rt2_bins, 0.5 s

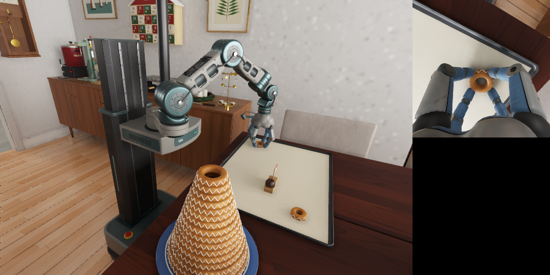R 426 311 22, 0 0 -100, 28 96 0, 49, tips 0 -34 157, 34 0 157, 0 34 157, -34 0 157. Base. Camera 684 -660 478, -46 78 -41, 85 52 4

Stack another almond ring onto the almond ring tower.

0 129 122 147 128 128 128 201 128 128 128 128 128 128 128 128 128 128 128 128 128 128 128
